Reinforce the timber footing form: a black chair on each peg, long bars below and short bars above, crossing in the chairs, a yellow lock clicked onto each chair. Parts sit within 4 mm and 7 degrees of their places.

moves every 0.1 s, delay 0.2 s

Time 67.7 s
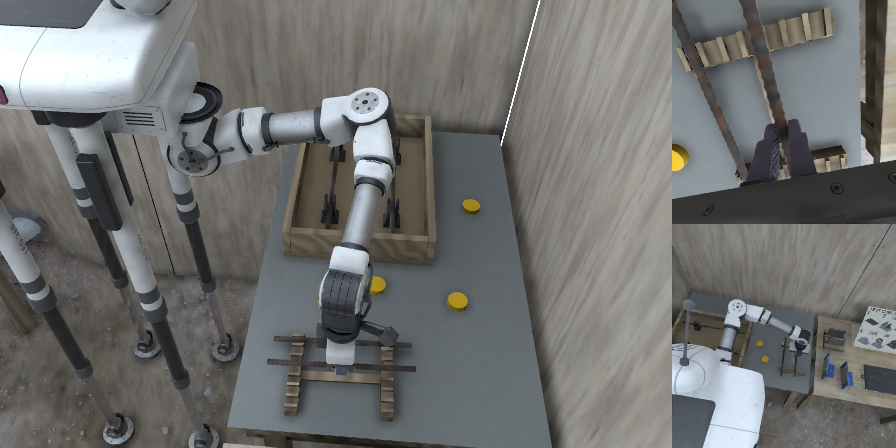C547 R503749395500600499494499400011e516669483

R506490552e496509556
R506495553e493513557
R507497553500501500500
R507499554
R506499554
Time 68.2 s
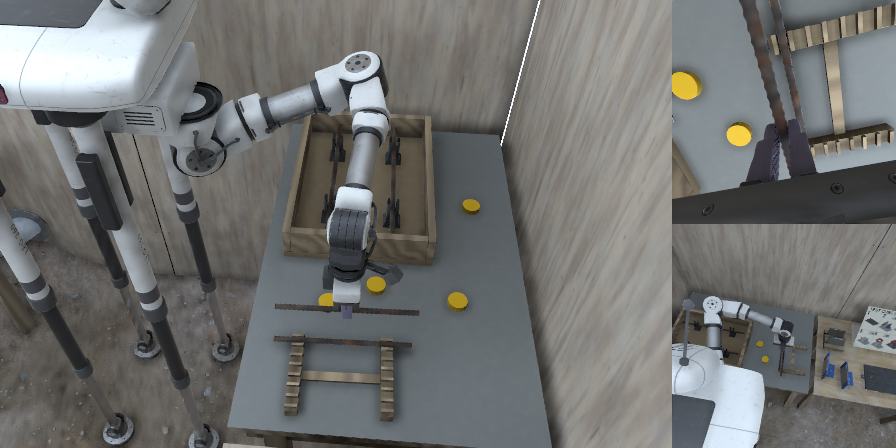C547 R506740421500600499494499400011e513668511

R506500554
R506499553
R506499553
R506500553
R507500553501501500500e462507542
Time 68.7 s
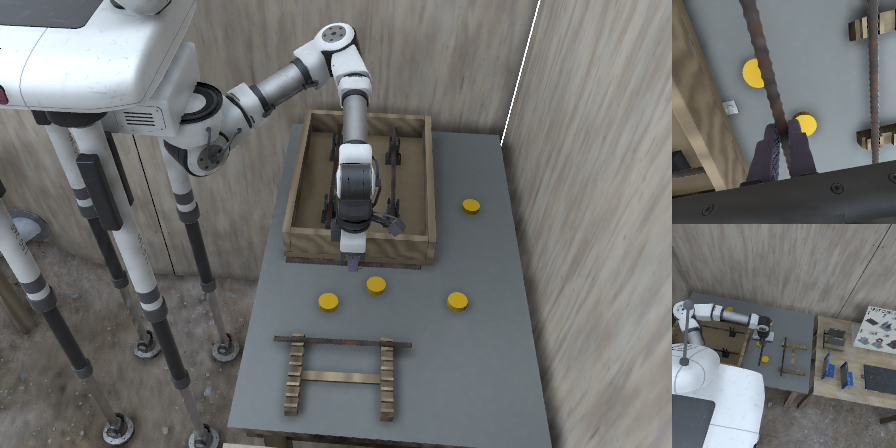C547 R510740449501600498493498400011e500668539

R506499553
R506499553
R506500553
R506500551500500501500
R506499548
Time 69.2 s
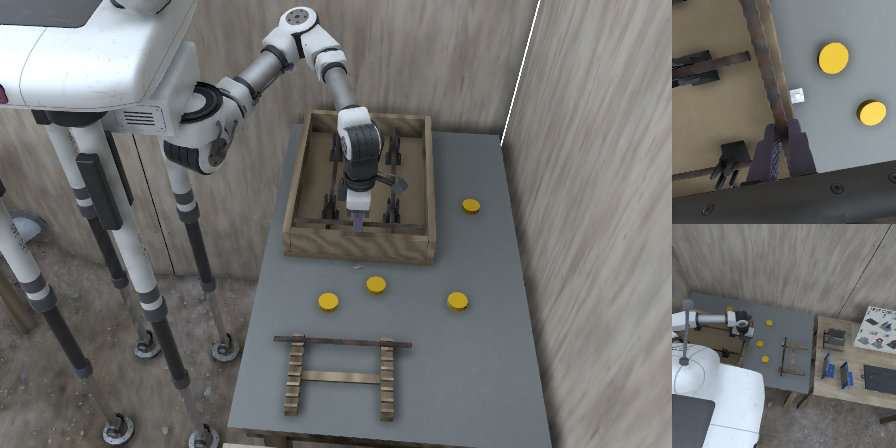C547 R513740478501600499492499400011e478671562

R505499538
R503499527
R501499514
hold
hold
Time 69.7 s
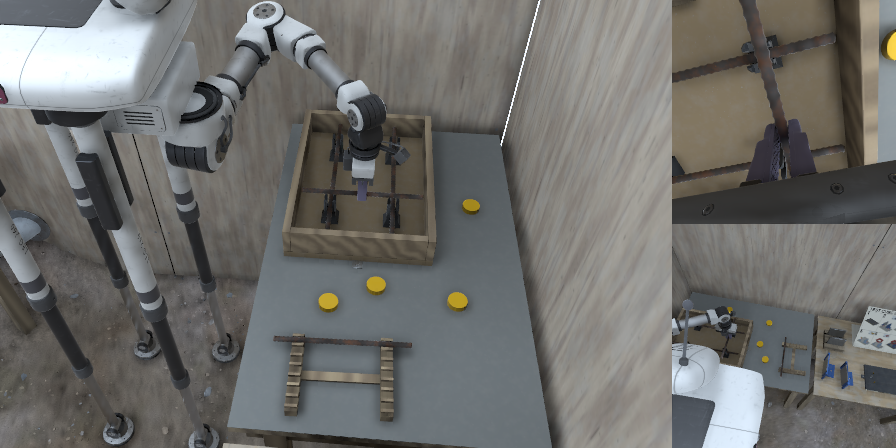C547 R516740500500600499492499400011e460673572

hold
hold
R500509499
R499519498
R499521498
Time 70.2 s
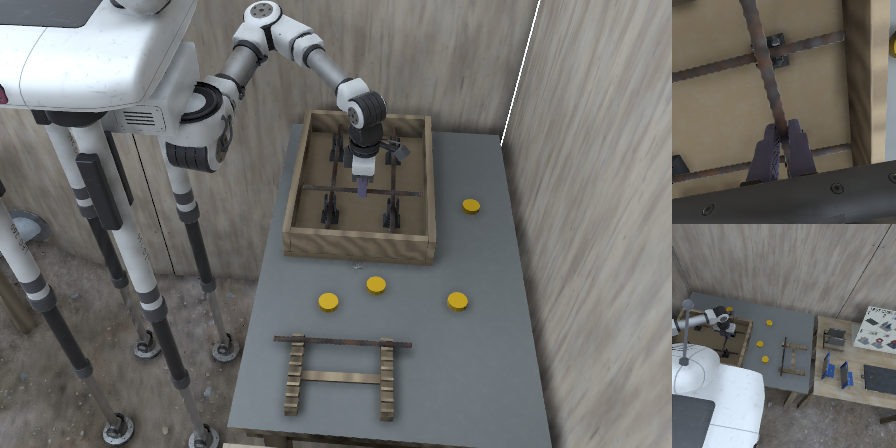C547 R516740501500600499492499400011e459673572

R500518499500501500500
R500517500
R500516499
R499509499
hold
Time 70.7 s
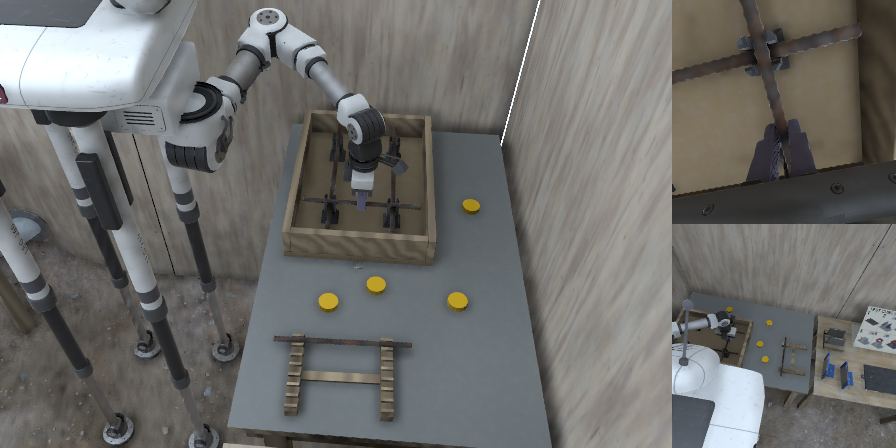C547 R516751501500600499492499400011e461677572

hold
R500506499500500500525
hold
hold
R500506499499500500500
hold
